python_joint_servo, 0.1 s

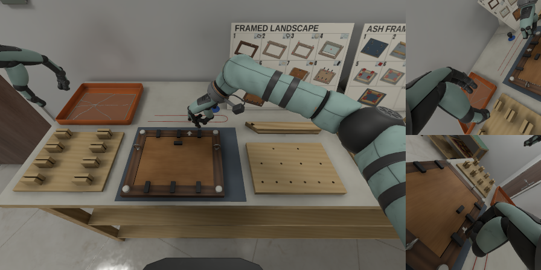R joints 82 35 -61 79 121 -75 -17, 534 13 922, -1 1 -100, -1 100 1, 0, tips 19 38 70, 15 40 104, 5 36 65. L joints 111 106 -85 121 118 -71 43, 461 320 1102, 0 0 -100, -95 30 -1, 44, tips 12 -11 104, 18 -68 105, 3 -68 105. Torso joints 213. Base. Head 0 41. Camera 161 2 1330, 63 0 -77, 0 -100 0
right.servo_j([1.427, 0.619, -1.070, 1.372, 2.118, -1.311, -0.293])
right.gripper.move(0.000)
right.move_thumb(0.019, 0.038, 0.070)
right.move_index(0.015, 0.040, 0.104)
right.move_middle(0.005, 0.036, 0.065)
left.servo_j([1.939, 1.851, -1.476, 2.106, 2.063, -1.231, 0.759])
left.gripper.move(0.044)
left.move_thumb(0.012, -0.011, 0.104)
left.move_index(0.018, -0.068, 0.105)
left.move_middle(0.003, -0.068, 0.105)
torso.move(0.213)
base.move(0.000, 0.000, 0.000)
head.move(0.001, 0.722)

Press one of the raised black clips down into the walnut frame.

right.servo_j([1.424, 0.648, -1.093, 1.438, 2.022, -1.230, -0.171])
right.move_thumb(0.018, 0.037, 0.068)
right.move_index(0.014, 0.039, 0.105)
right.move_middle(0.005, 0.037, 0.062)
left.servo_j([1.939, 1.851, -1.476, 2.107, 2.063, -1.231, 0.760])
left.move_index(0.018, -0.067, 0.105)
left.move_middle(0.003, -0.067, 0.105)
